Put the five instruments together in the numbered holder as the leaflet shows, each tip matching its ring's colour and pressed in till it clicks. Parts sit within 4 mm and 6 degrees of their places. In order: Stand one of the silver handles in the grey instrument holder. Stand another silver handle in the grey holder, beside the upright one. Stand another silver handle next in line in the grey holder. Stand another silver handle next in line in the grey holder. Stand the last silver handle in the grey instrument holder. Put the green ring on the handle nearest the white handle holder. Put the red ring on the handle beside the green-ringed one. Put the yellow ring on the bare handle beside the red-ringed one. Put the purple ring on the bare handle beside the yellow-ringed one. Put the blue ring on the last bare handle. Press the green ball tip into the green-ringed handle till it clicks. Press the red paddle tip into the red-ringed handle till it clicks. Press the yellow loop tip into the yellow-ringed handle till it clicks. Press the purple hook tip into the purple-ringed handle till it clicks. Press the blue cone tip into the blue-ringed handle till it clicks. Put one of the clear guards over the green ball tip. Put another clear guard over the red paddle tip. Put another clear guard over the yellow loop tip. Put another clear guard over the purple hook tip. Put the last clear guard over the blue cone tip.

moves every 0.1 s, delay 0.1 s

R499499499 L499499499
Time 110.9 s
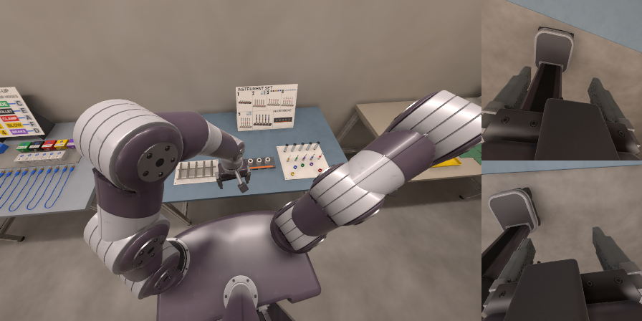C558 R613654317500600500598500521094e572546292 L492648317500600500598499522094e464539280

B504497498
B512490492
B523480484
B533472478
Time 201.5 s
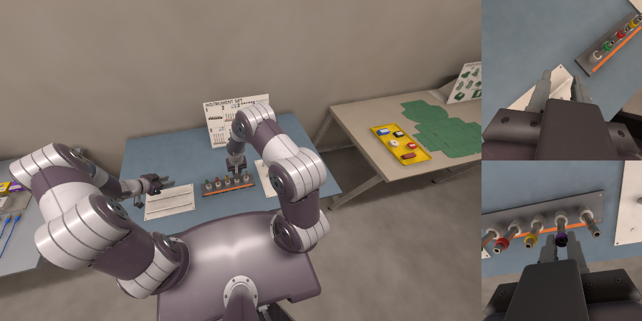C558 R493693352500600500598500521020e508574324 L411680337540574554580500440034e403572290

R501509500
R501505499
hold
hold
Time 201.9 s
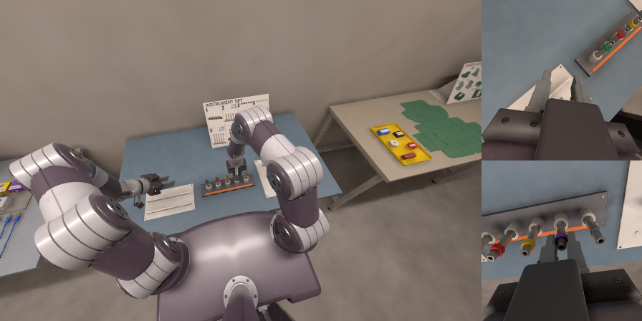C558 R493697352500600500598500521020e507577326 L411680337540574554580500440034e403572289

hold
R501499500500500500514
hold
hold
hold
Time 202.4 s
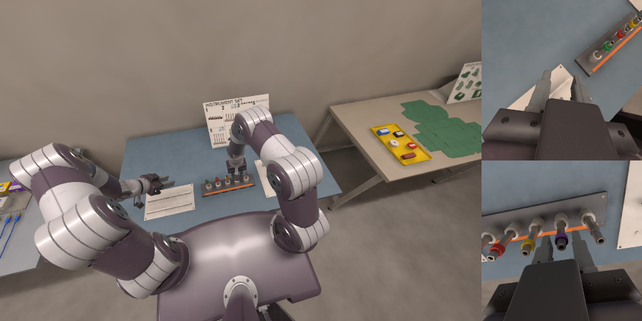C558 R493697352500600500598500521034e507577326 L411680337540574554580500440034e403572289

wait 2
R501493499
R502485499
R505472499
R511465500
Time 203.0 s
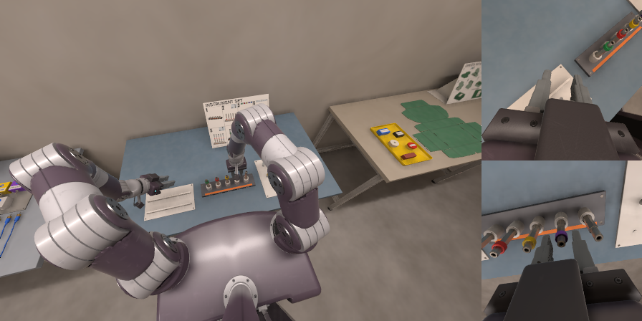C558 R493694352500600500598500521034e508575324 L411680337541574554580500440034e403572289

R527476499
R544492500
R552505501
R552512501
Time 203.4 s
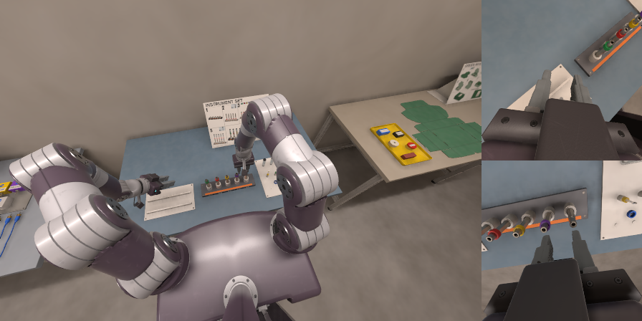C558 R504684352500600501598500522034e516566322 L411680337541574554580500440034e404572290

R552515499
R552515499
R551515499
R551516499
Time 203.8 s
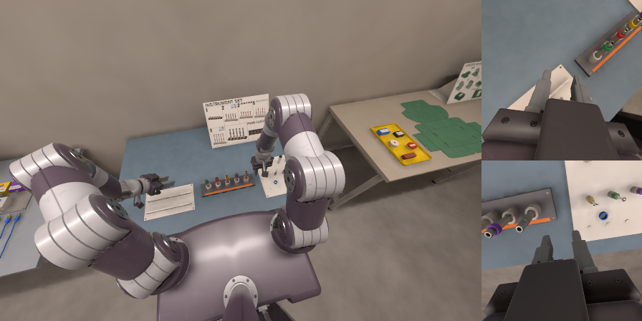C558 R526690352499600500598501522034e530569326 L411680337541574554580500440034e403572289

R549521499
R544527499
R532534500
R520538499
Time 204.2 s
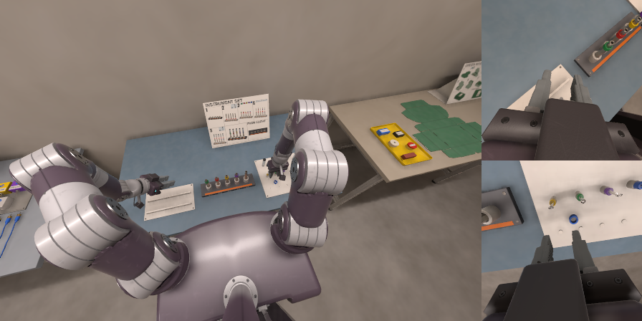C558 R548702353499600500598501521034e546580332 L411680337540574554580500440034e403572290

R510530499
R503519498
R501508498
hold
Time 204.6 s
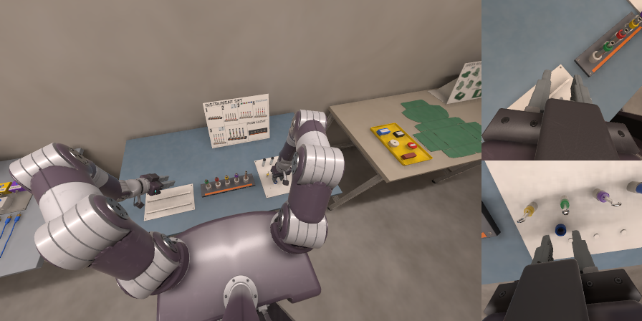C558 R551713352500600500598500521034e548588335 L411680337540574554580500440034e403572289

hold
R500500499
R500501499
R500507499
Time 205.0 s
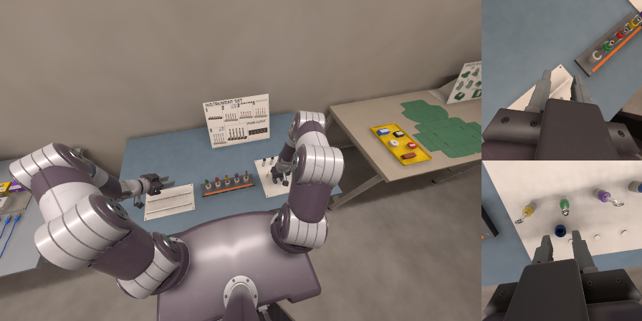C558 R551713352500600500598500521034e548589335 L411680337540574554580500440034e403572290

R499513499
R499516500
R500515500
R500509499
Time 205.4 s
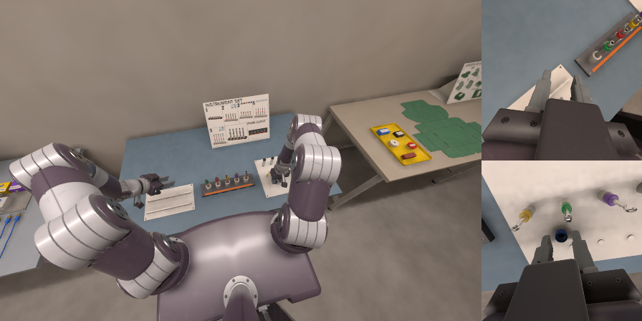C558 R551719352500600500598500521034e548594337 L411680337540574554580500440034e403572289

hold
hold
R501499499500500500467
hold
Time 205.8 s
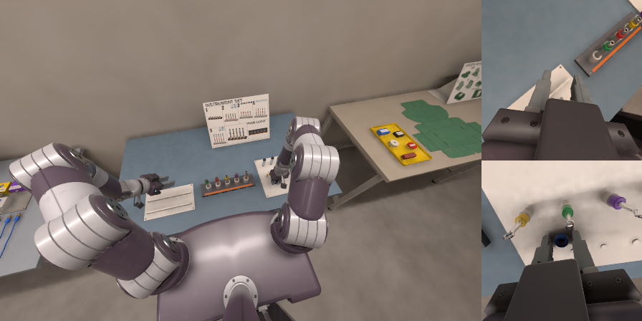C558 R551721352500600500598500521034e548596337 L411680337540574554580500440034e403572289

hold
hold
R500499499
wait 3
R499493500
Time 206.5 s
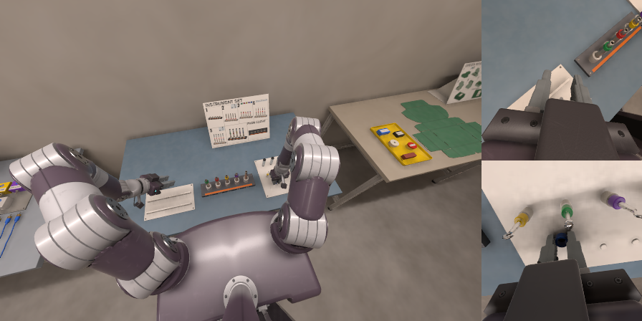C558 R551721352500600500598500521020e548596337 L411680337540574554580500440034e403572289

R495486500
R485478500
R474472500
R466469500
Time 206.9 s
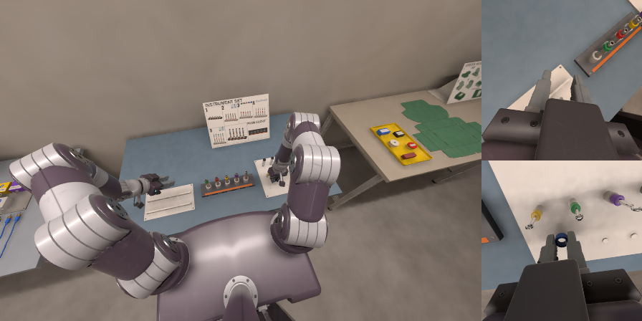C558 R546714353501600501598499521020e545591336 L411680337540574554580500440034e403572289

R461468501
R460468501
R459469501
R459469502
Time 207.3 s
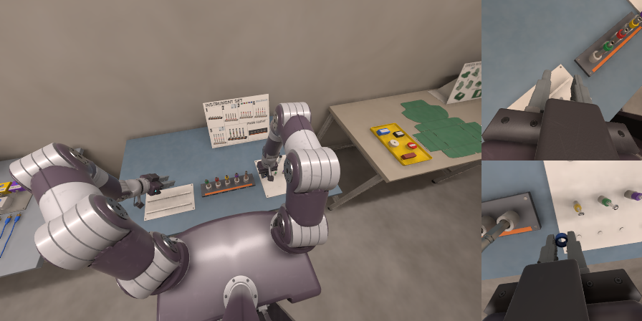C558 R527698354501600501598499521020e530576330 L411680337540574554580500440034e403572289

R459470502
R460472502
R464476501
R474484500
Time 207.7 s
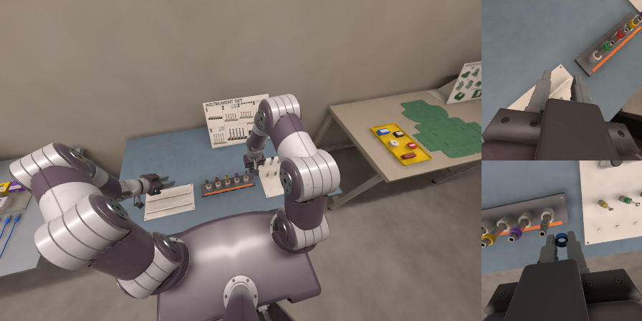C558 R512688355501600501598499521020e521569326 L411680337540574554580500440034e403572290

R484492500
R493497500
hold
hold
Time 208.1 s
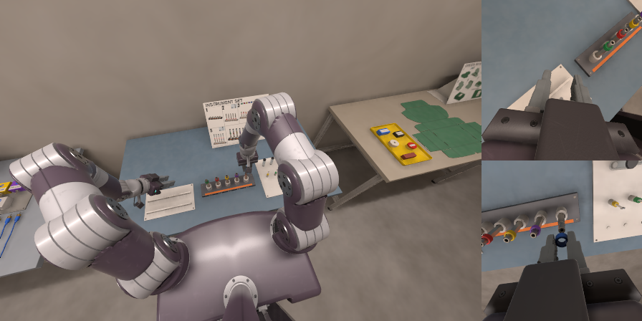C558 R506684355500600500598500521020e517566323 L411680337540574554580500440034e403572289

R501504499
R501509499
R501512500
R501513500
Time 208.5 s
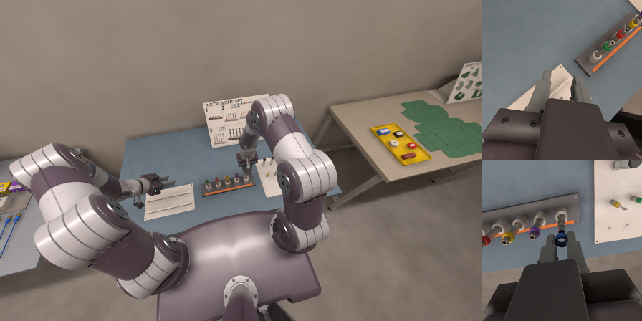C558 R506687355500600500598500521020e517568324 L411680337540574554580500440034e403572290

R501510499
R501508499
R501509499
R501512499
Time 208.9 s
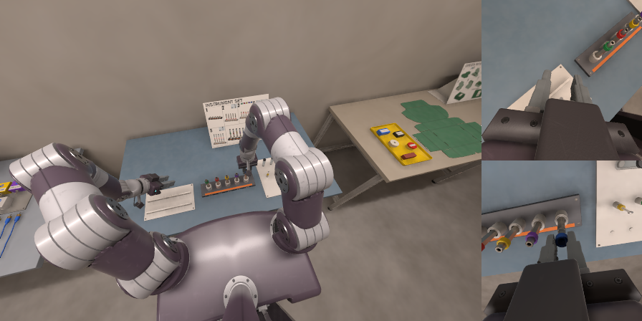C558 R506693355500600500598500521020e516573327 L411680337540574554580500440034e403572289

R501512499
R501510499
hold
hold
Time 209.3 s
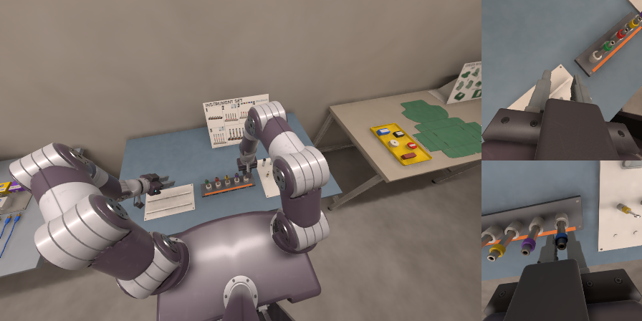C558 R506697355500600500598500521020e515576329 L411680337540574554580500440034e403572289

hold
hold
R500500499500500500514
hold
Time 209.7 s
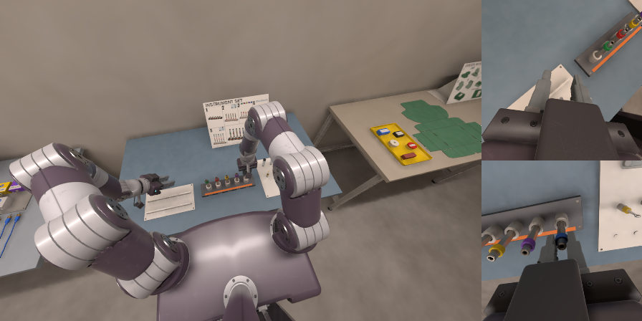C558 R506697355500600500598500521020e515576329 L411680337540574554580500440034e403572290

hold
hold
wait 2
R501492500
R502483500
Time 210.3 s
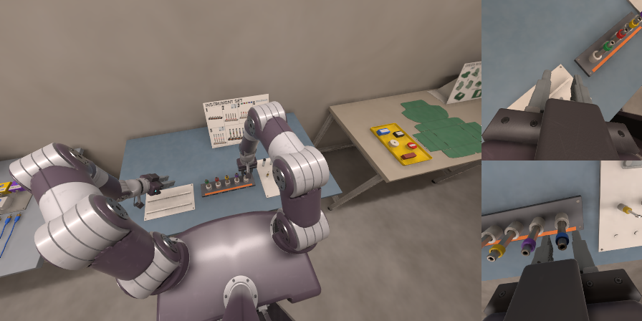C558 R506697355500600500598500521034e515576329 L411680337540574554580500440034e403572289

R505471501
R512465502500500500496
R528479505
R543498509
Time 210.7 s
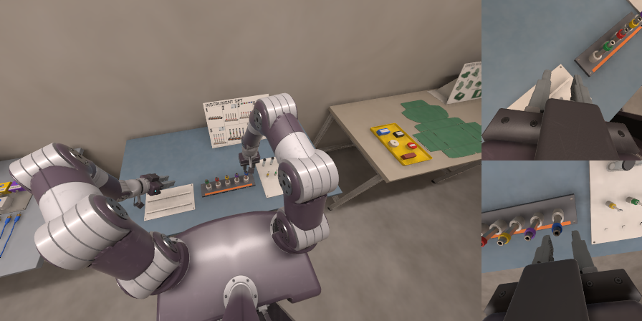C558 R510685356500600501598500522030e519568325 L411680337541574554580500440034e403572290

R550512511
R550518512
R550519512
R550519510
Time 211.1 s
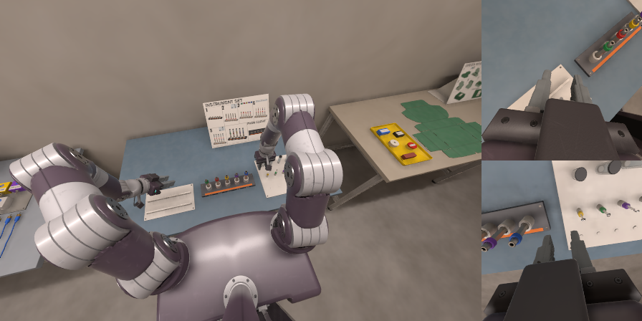C558 R531691361499600500598501521030e531570329 L411680337540574554580500440034e403572289

R547519509
R542519509
R530516506
R517512503
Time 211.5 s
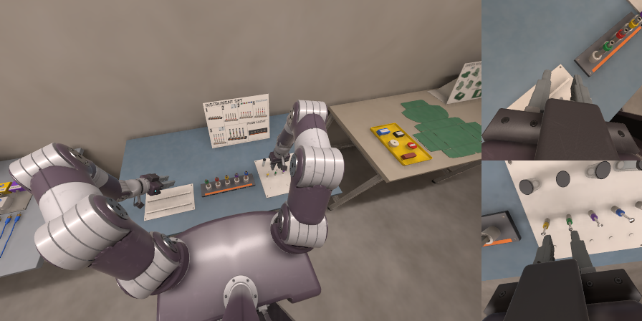C558 R549699365499600500598501521030e544579334 L411680337540574554580500440034e403572289

R507506501
hold
hold
hold
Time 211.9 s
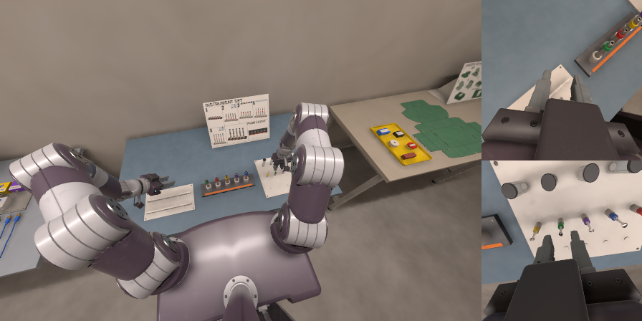C558 R552701366500600500598500521030e547582335 L411680337540574554580500440034e403572289

hold
hold
R500505499
R500513499
R500523499
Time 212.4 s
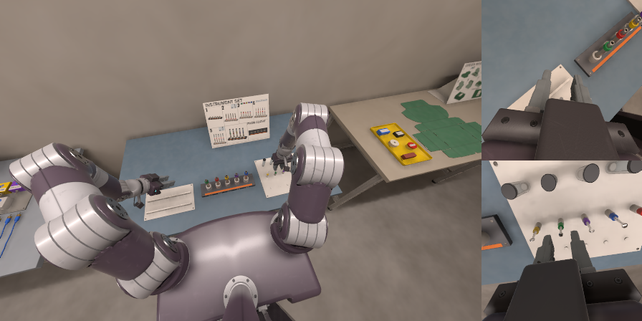C558 R552703366500600500598500521030e547584336 L411680337540574554580500440034e403572289

R500530499
R500526499
R500517499
R500508498
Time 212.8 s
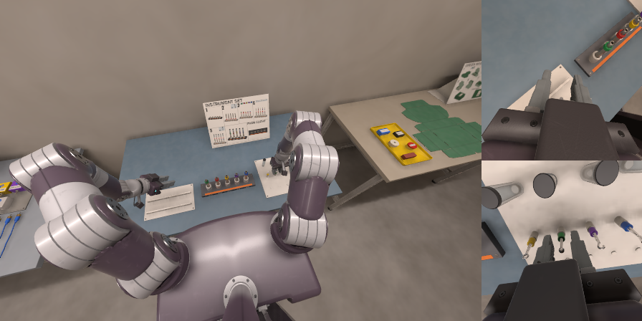C558 R552714366500600500598500521030e547593339 L411680337540574554580500440034e403572289

hold
hold
R500499500500500500471
hold
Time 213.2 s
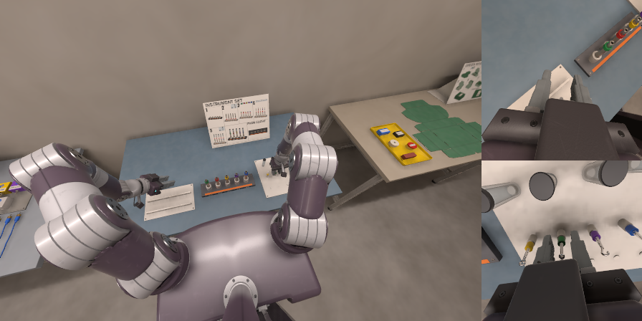C558 R552716366500600500598500521030e548594339 L411680337540574554580500440034e403572289

hold
hold
hold
hold
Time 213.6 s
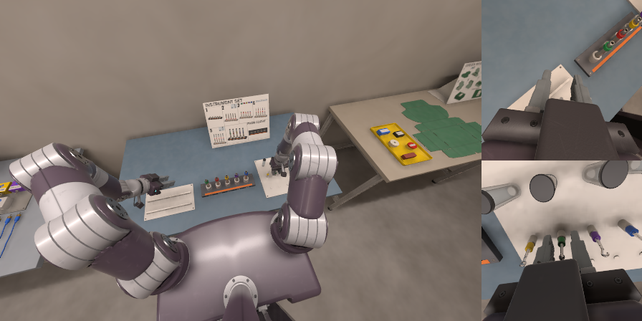C558 R552716366500600500598500521030e547595339 L411680337540574554580500440034e403572289

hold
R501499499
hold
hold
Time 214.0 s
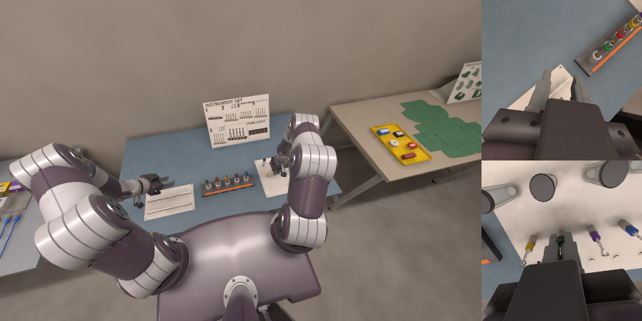C558 R552716366500600500598500521011e548595339 L411680337540574554580500440034e403572289

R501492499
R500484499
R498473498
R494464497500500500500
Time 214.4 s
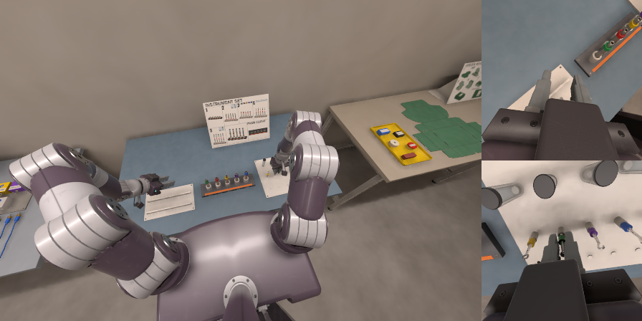C558 R552711366500600500598500521013e547591338 L411680337540574554580500440034e403572289

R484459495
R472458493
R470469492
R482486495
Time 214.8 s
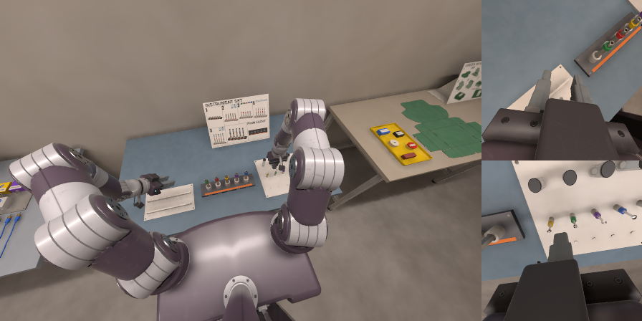C558 R543694364501600501598499521000e542576333 L411680337540574554580500440034e403572289

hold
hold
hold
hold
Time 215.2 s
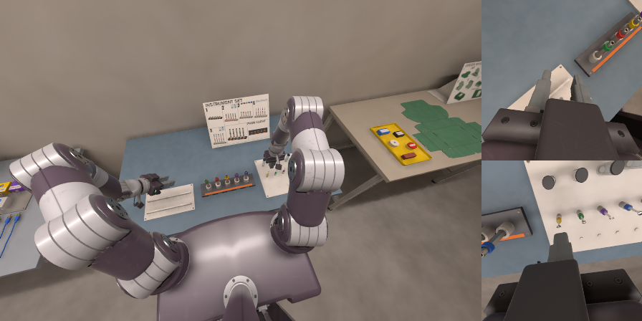C558 R541693363500600501598499521000e539573331 L411680337540574554580500440034e403572289

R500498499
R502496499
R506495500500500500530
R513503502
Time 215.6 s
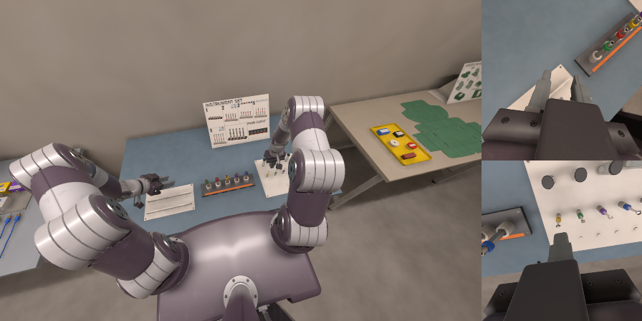C558 R541692363500600500598500521000e539573331 L411680337540574554580500440034e403572289

R520512504
R522518504
R519519503
R513515501
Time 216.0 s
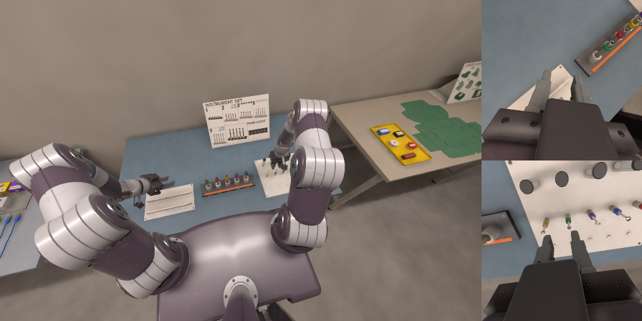C558 R549697365500600500598500521030e544577333 L411680337540574554580500440034e403572289

R506509500
hold
R501500499
hold
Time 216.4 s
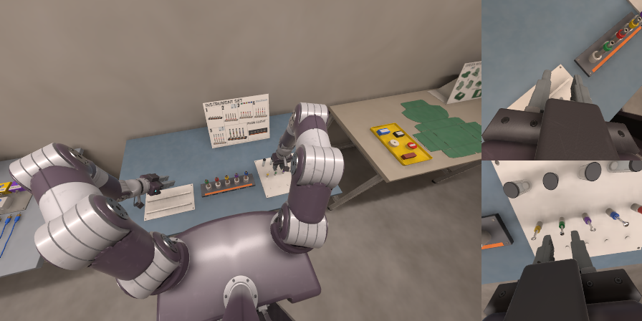C558 R552701365500600500598500521030e547582335 L411680337540574554580500440034e403572289

hold
R500506500
R500514500
R500523500
R500529499
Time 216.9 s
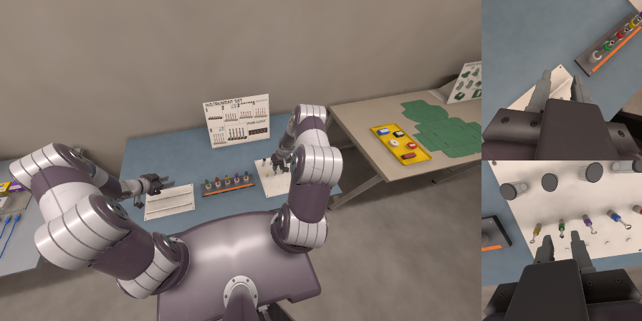C558 R552704366500600500598500521030e547584336 L411680337540574554580500440034e403572289

R500525499
R500517499
R500508499
hold
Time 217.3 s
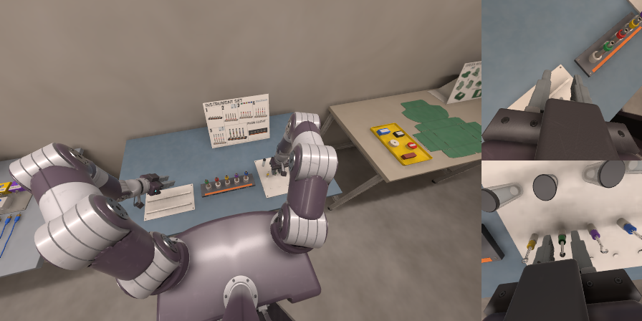C558 R552715366500600500598500521030e547594339 L411680337540574554580500440034e403572289

hold
R500499499501500501470
hold
R501499499500500500500
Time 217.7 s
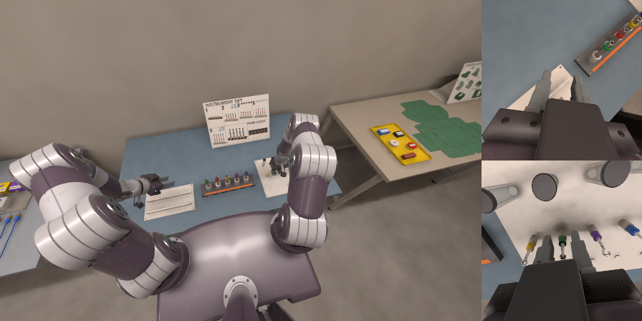C558 R552716366500600501598500521029e547594339 L411680337540574554580500440034e403572289

hold
hold
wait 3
R499499499
hold
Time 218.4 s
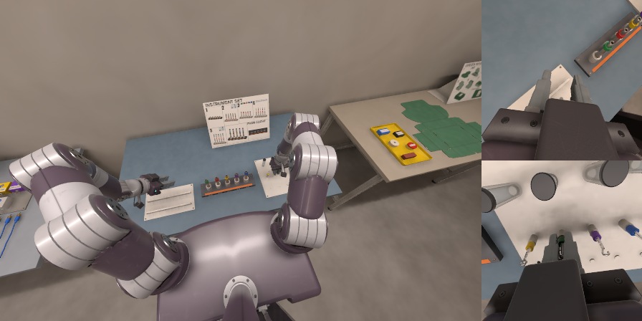C558 R552716366500600501598500521011e548594339 L411680337540574554580500440034e403572289

hold
R500492499
R499484499
R498473498
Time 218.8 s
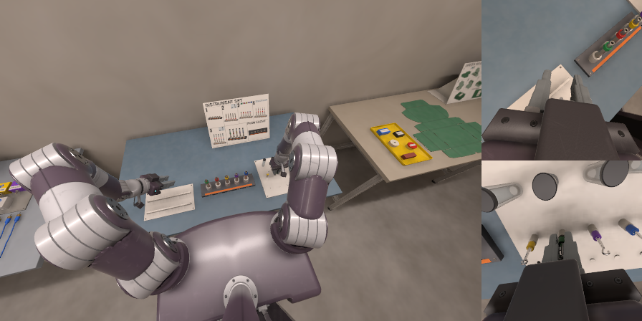C558 R551715366500600501598500521011e547593339 L411680337540574554580500440034e403572289

R494464497
R484459495
R473458493
R463464491
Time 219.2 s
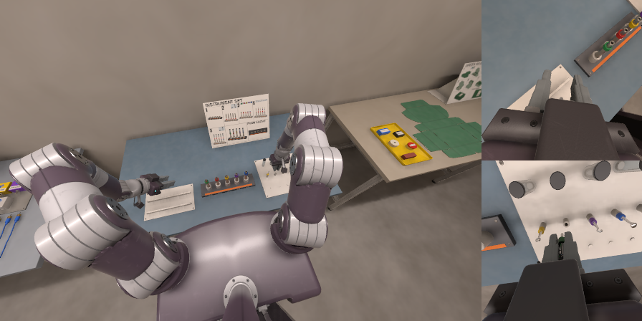C558 R546698364500600501598499521011e542576333 L411680337540574554580500440034e403572289

R456471489
R452478488
R451483487
R449487486
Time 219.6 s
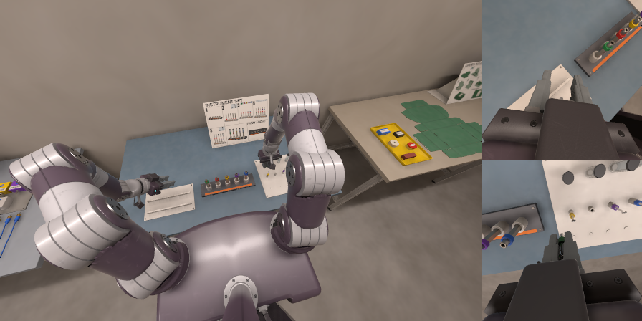C558 R530687361501600501598499521011e532568328 L411680337540574554580500440034e403572290

R448490486
R448492487
R448494487
R447496487
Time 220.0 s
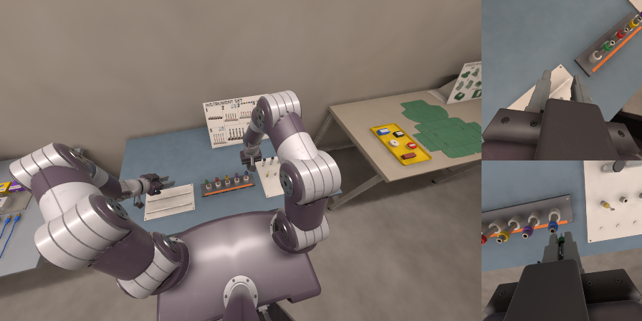C558 R507683356501600501598499521011e518565323 L411680337540574554580500440034e403572290

R448497487
R448497487
R448497487
R448498487
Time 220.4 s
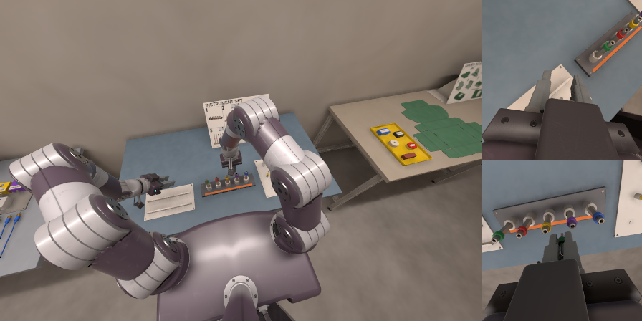C558 R484681350501600501598499521011e505566318 L411680337540574554580500440034e403572290

R448499487
R451500487
R455502488501500501500
R468504491
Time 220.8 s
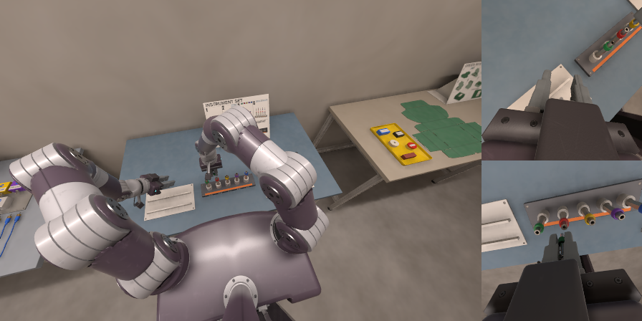C558 R462681345500600501598499521011e493570314 L411680337540574554580500440034e404572290

R482505495
R493503498
hold
hold
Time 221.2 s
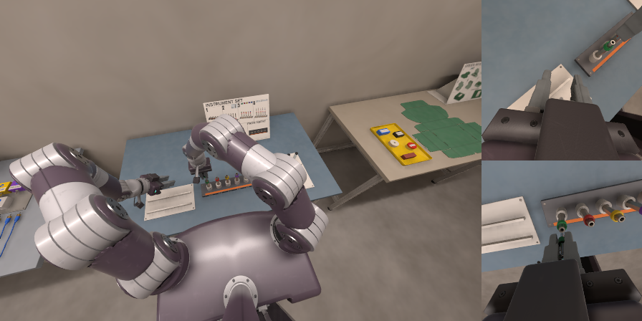C558 R452683343500600501598500521011e488574312 L411680337540574554580500440034e404572290

hold
R501504498
R501508498499500500500
R501509499
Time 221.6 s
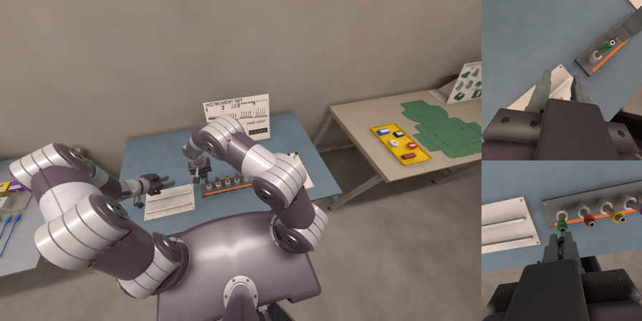C558 R452684343500600501598500521011e487575312 L411680337540574554580500440034e404572290

R501508499500500501500
R502508499
R501507499
R501508499
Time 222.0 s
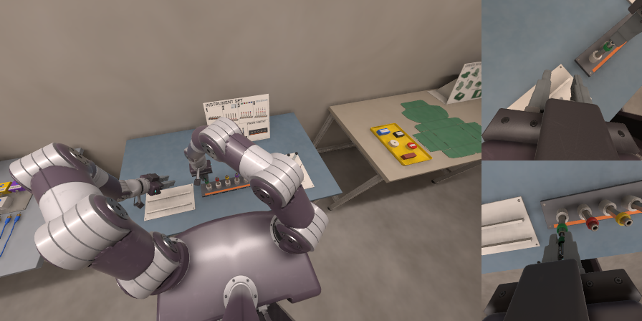C558 R452688343499600500598501521011e486577313 L411680337540574554580500440034e404572290

R501510499
R501510499
R501510499
hold
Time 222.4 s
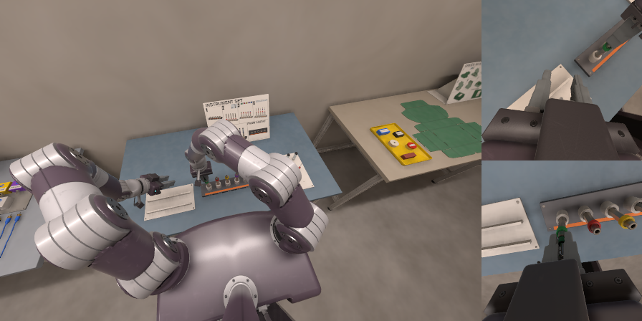C558 R452691343499600501598501521011e485580314 L411680337540574554580500440034e403572290

R502506499
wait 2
R502502498
R502499498
R501496498
